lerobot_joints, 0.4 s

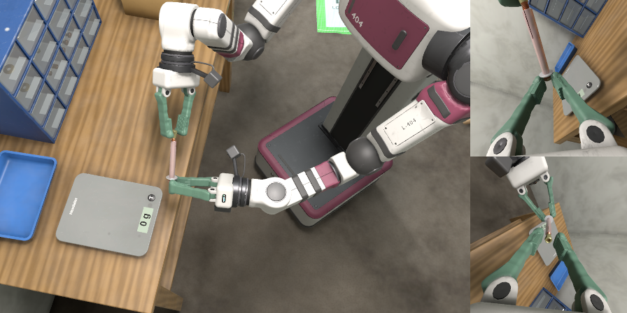R joints 43 3 111 35 -104 115, 563 -73 971, 49 58 -65, 81 -2 59, 20. L joints 26 -5 63 -90 31 37, 615 5 893, 76 -64 0, -42 -49 -77, 11. Torso joints 681. Camera 683 283 1722, -23 -29 -93, -83 56 3
{"right_j1.pos": 42.8, "right_j2.pos": 2.8, "right_j3.pos": 110.6, "right_j4.pos": 35.4, "right_j5.pos": -103.9, "right_j6.pos": 115.4, "right_grip.pos": 20, "left_j1.pos": 26.2, "left_j2.pos": -4.5, "left_j3.pos": 63.2, "left_j4.pos": -89.6, "left_j5.pos": 30.7, "left_j6.pos": 36.6, "left_grip.pos": 11, "t1.pos": 681.2}

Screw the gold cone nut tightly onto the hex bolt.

{"right_j1.pos": 42.9, "right_j2.pos": 3.1, "right_j3.pos": 110.6, "right_j4.pos": 35.8, "right_j5.pos": -104.0, "right_j6.pos": 62.0, "right_grip.pos": 20, "left_j1.pos": 26.2, "left_j2.pos": -4.5, "left_j3.pos": 63.3, "left_j4.pos": -89.6, "left_j5.pos": 30.7, "left_j6.pos": 36.7, "left_grip.pos": 0, "t1.pos": 681.2}
